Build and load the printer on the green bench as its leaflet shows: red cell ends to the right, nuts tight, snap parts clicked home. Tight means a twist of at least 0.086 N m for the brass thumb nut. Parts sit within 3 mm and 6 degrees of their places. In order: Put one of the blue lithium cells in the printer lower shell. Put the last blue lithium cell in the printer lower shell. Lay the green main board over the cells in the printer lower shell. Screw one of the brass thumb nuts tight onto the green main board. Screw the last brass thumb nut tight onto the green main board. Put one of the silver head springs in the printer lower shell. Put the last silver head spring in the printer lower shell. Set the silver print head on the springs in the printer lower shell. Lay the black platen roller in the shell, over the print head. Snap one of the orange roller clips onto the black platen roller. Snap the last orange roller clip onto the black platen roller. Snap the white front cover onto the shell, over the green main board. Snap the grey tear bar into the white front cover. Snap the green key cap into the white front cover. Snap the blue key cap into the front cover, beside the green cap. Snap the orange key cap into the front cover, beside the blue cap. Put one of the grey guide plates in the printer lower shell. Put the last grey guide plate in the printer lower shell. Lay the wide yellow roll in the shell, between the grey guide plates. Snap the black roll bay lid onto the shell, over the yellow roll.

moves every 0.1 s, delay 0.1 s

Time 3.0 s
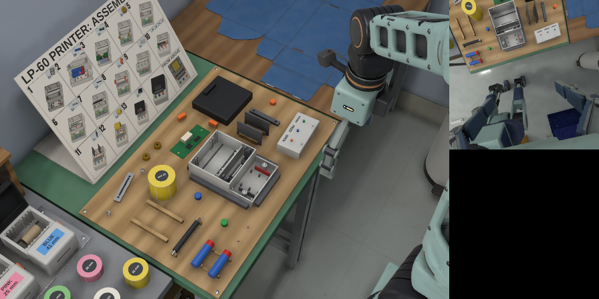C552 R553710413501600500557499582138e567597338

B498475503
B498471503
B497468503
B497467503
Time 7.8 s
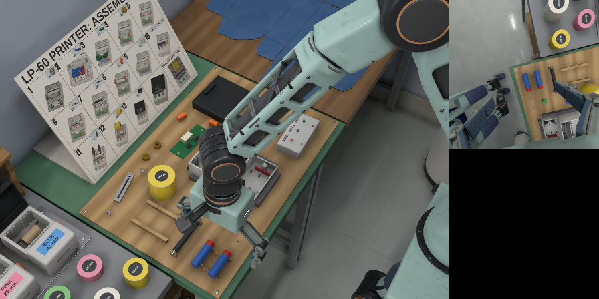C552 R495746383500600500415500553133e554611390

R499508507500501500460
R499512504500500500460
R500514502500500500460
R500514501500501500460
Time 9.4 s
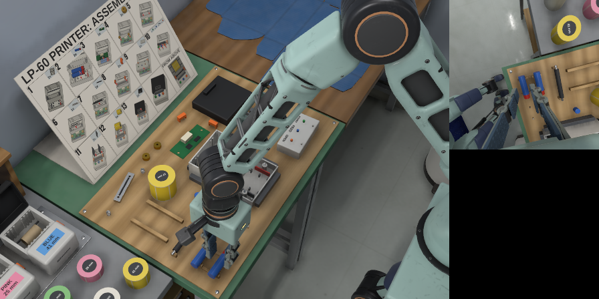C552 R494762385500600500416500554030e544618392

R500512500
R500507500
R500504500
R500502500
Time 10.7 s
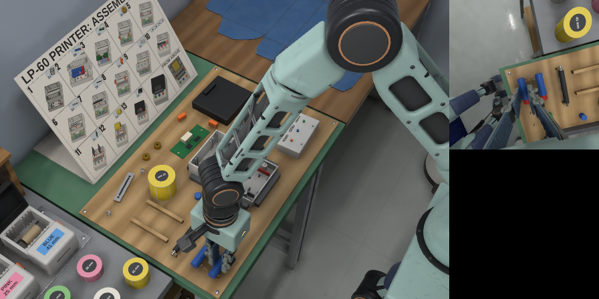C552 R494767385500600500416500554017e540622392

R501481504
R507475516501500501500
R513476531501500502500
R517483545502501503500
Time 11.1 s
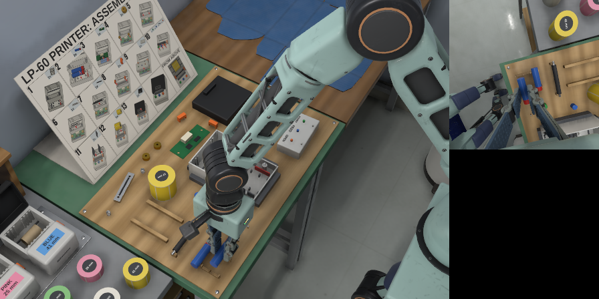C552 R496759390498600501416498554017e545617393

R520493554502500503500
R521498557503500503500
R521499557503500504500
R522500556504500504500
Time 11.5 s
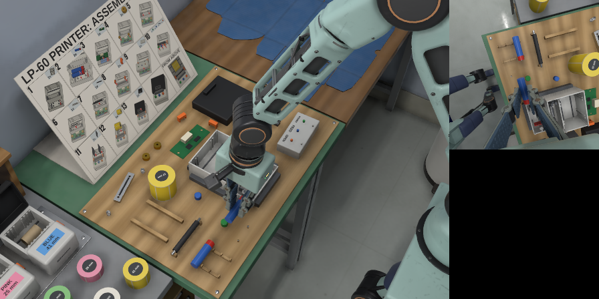C552 R504756414493600504416492554017e557613401

R520500554504501503500
R516502544503501502500
R511503530
R506502515501500501500
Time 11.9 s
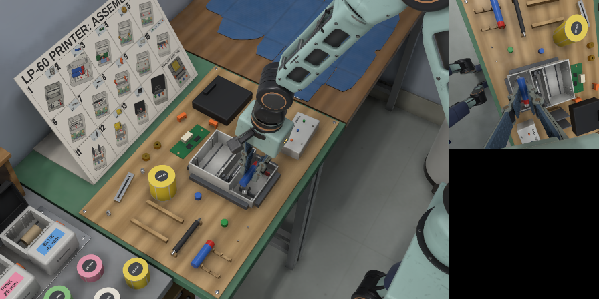C552 R512756435489599508417486555017e565613410

hold
R500500500
hold
hold
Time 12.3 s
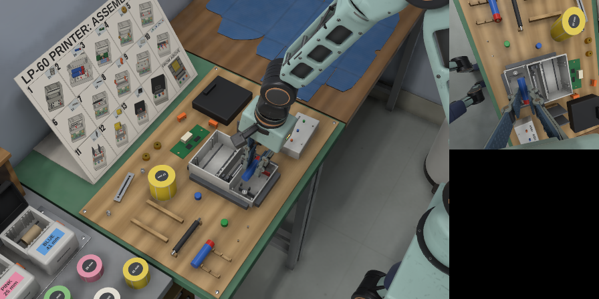C552 R513757437488599508417485554017e566614412

hold
R500507499
R500515499500500499500
R500517499
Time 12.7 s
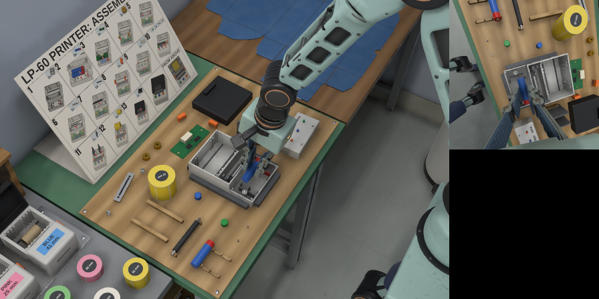C552 R513759437488599508417486554017e565614412

R500516500
R500511500
R500507500
hold
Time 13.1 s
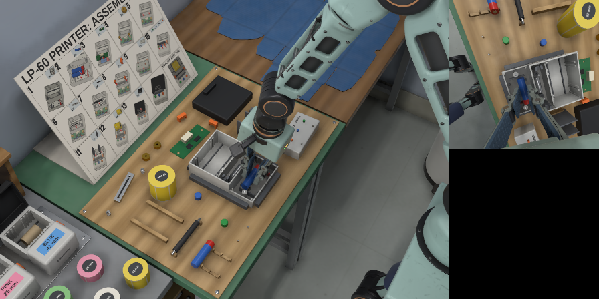C552 R513765437489599508417486554017e560618414

hold
hold
R500500500500500500510
R500500500500500500504
hold
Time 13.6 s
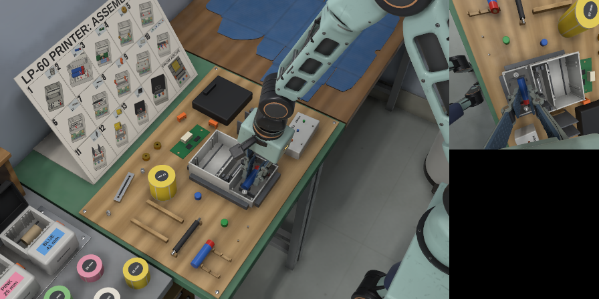C552 R513765437489599508417486554018e559618414

hold
hold
hold
hold
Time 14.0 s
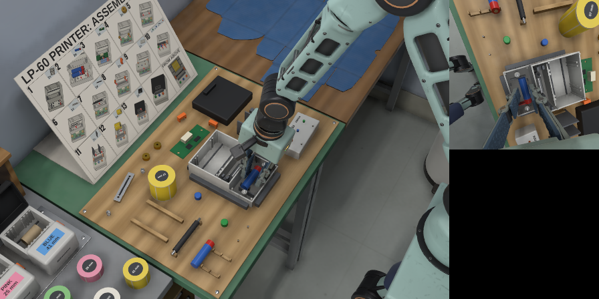C552 R513765437489599508417486554025e559618414

hold
hold
hold
R500491500
R500479500
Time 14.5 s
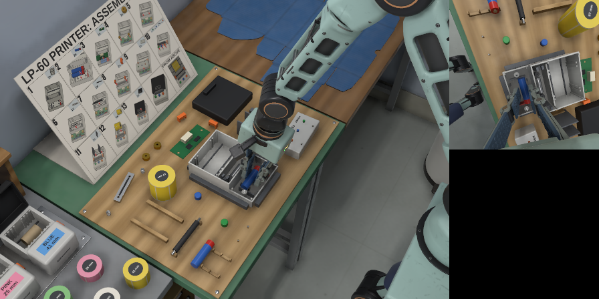C552 R513765437489599508417486554021e559618414

R499465499
R497459495
R487467478499500499500
R476481460498500497504
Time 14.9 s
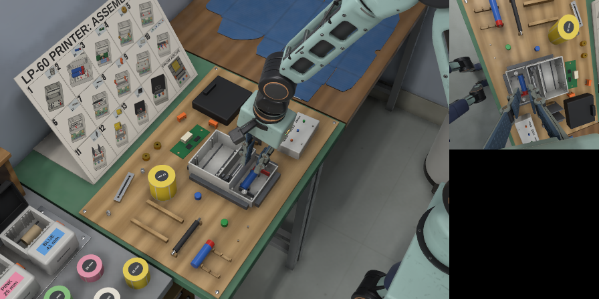C552 R512750435488599509417486555021e568611409

R469492450497500496500
R467499448497500496508
R467503448497500496500
R467506448497500497500
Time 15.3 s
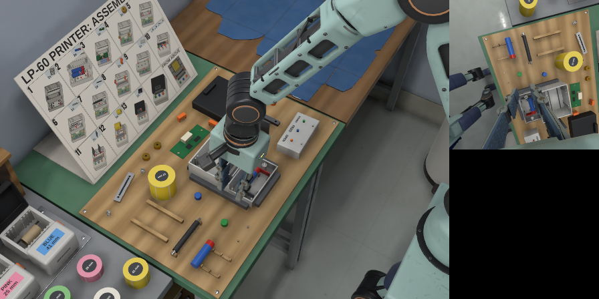C552 R498747413494600505417492555030e562610401

R470515451497500497500
R473524456497500497500
R482528471498499498500
R492526487
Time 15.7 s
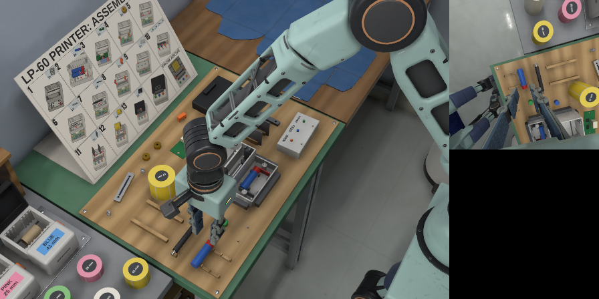C552 R486755392500600502416499555030e547618396

R498515497499500501500
hold
hold
hold
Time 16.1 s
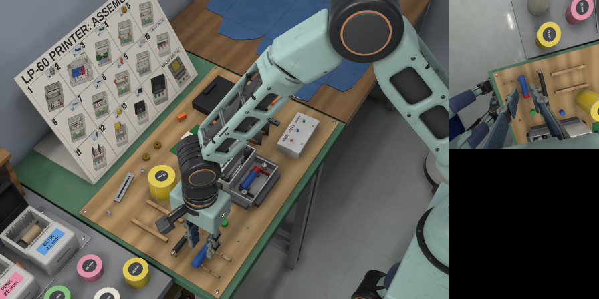C552 R485760391500600501416499555030e541622396

R500506500
R500511500
R500512500
R500510500
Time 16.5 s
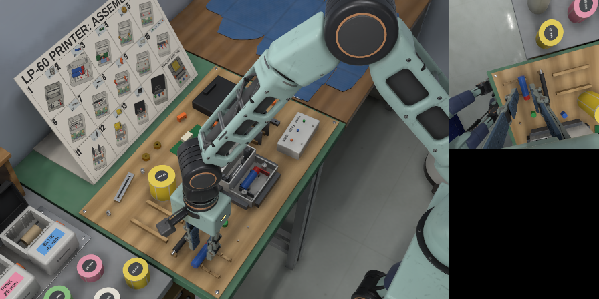C552 R485763391499600501416499554030e540623396

R500507500
R500505500
hold
hold
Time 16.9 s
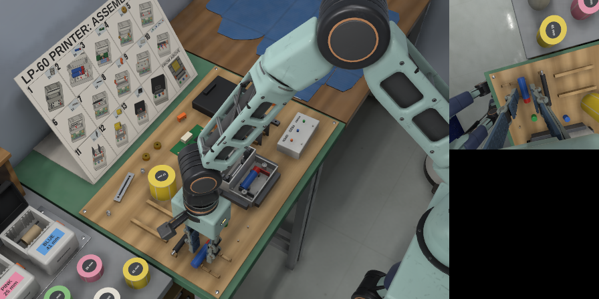C552 R485766391499600501416499555030e538625397

R499500500500500500482
hold
R500500500
hold
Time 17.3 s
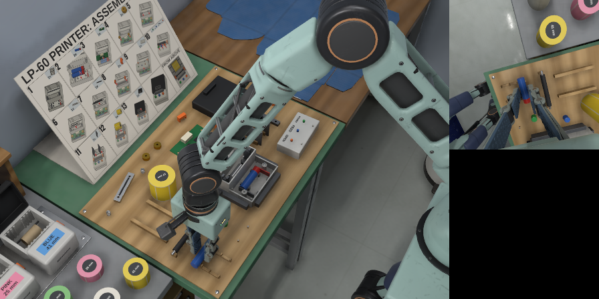C552 R485766391499600501416499555017e538625397

hold
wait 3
R501491500
R503482503
R511479515
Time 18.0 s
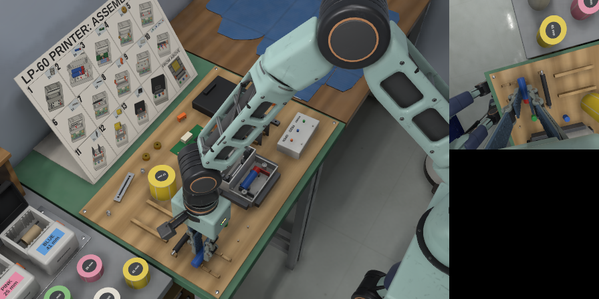C552 R485765391499600501416499555016e539624397

R521483529
R528490540
R532497544
R534500546500500499500
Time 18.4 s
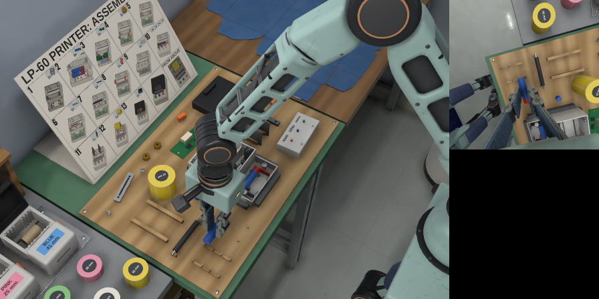C552 R493757402499600501416499555016e549618402

R534500547
R534500547
R533501545
R526502537
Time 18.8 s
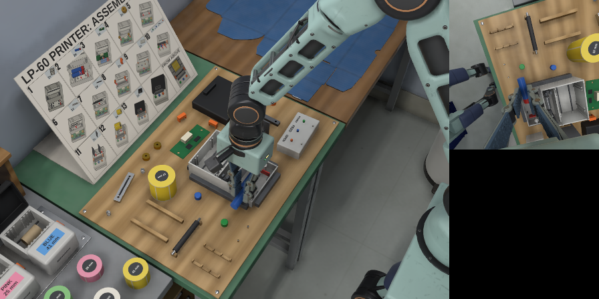C552 R508757423500600500416500555016e559616411

R518503525
R509502512
hold
hold
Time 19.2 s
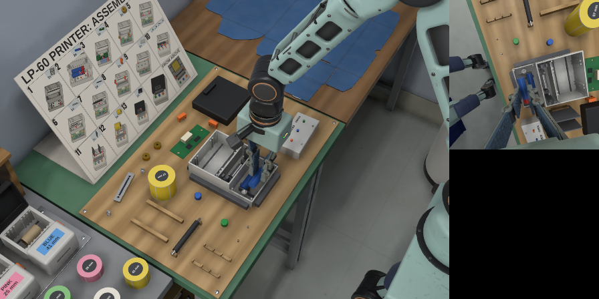C552 R516758435500600500416500555016e565617417

hold
R499506500
R499511499
R499512499
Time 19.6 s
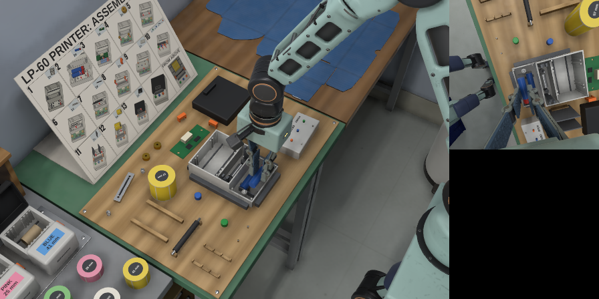C552 R516759435500600501416500555016e564617417

R500509499
R500505500
hold
hold
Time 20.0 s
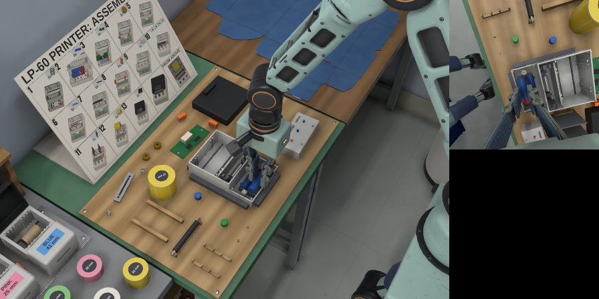C552 R516764435500600500416500555016e561620418

R500500500500500500510
R500500500500500500507
hold
hold
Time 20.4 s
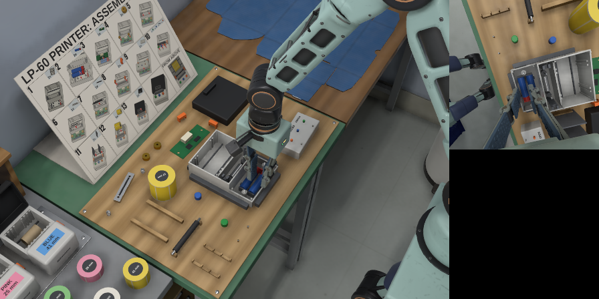C552 R516763435500600501416500555023e561620418

hold
hold
R500490500
R498481502500502500500
R489478510500510500500
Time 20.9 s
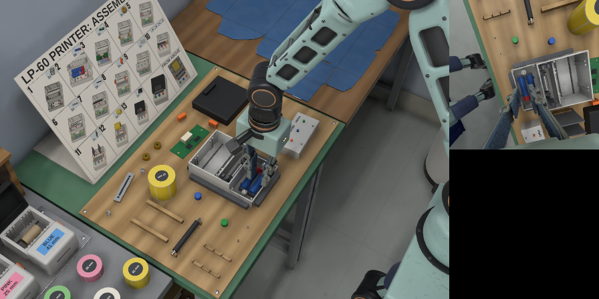C552 R516761435500600501416500555023e562619418

R477481519500520500505
R468489527499531500500
R463497531499539500513
R463501532500543500500
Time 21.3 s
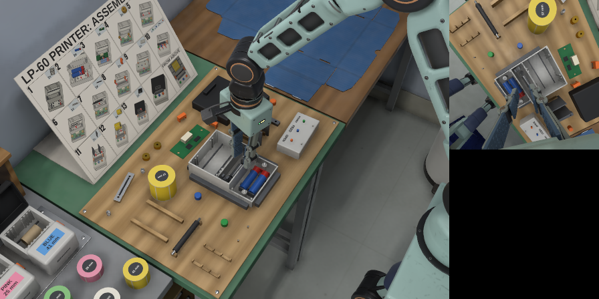C552 R505754444500600500442500582030e561619417

R464500530500544500508
R465500530500545500500
R464502531500546500500
R463507531501544501500
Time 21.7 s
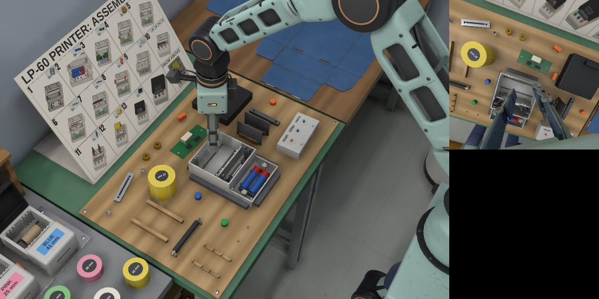C552 R489754457501600500507500600042e548629419

R465511530501541501500
R474517523501531501500
R485519513501520501500
R494512505501510501500
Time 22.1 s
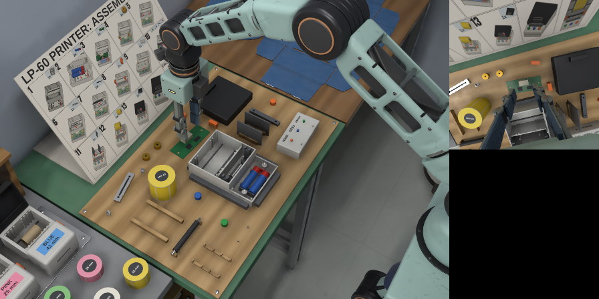C552 R475760468501600500557500582042e536645421

R499504502
hold
hold
R500507500
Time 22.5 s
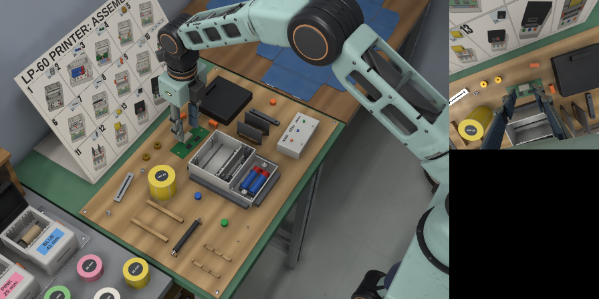C552 R474762469500600501562500579042e535648421

R500513500
R500514500
R500510500
R500507500
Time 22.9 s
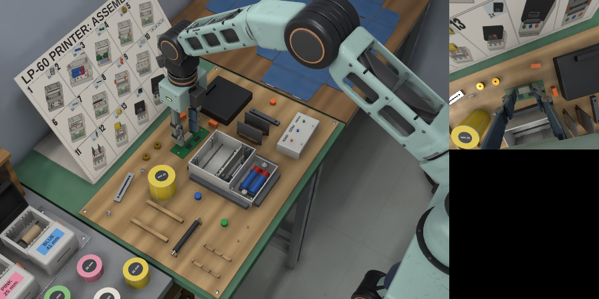C552 R474767469500600501562500579042e534650422

R500505500
hold
hold
R500500500500500500476
hold
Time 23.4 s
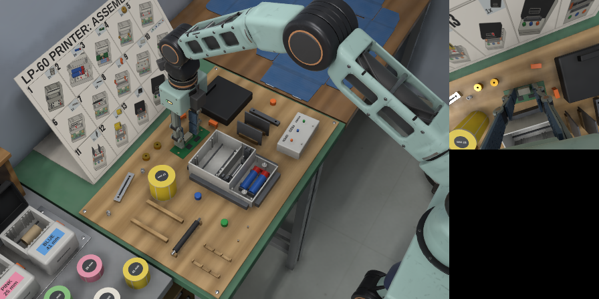C552 R474768469500600501562500579042e533651422

hold
hold
hold
hold
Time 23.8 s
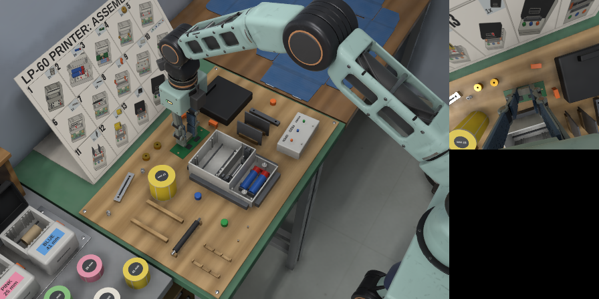C552 R474768469500600501562500579027e533651422

hold
hold
R500491500
R501481499
R504470496
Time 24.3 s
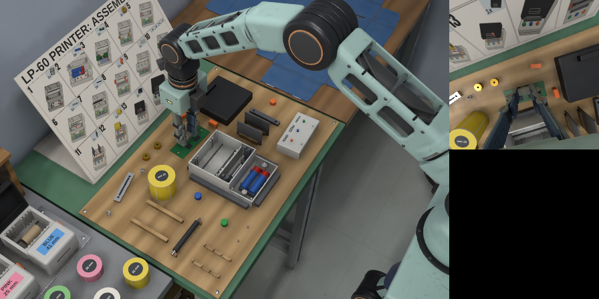C552 R474767469500600501562500579027e534651422

R508463492
R519463484499499499500
R530469474499498499500
R537480468500497499500
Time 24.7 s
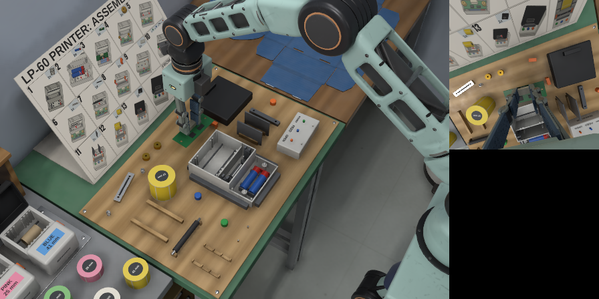C552 R479753465500600501561500579027e539638418

R540490465500497499500
R540498465499497499500
R540504465
R540513466499498499500
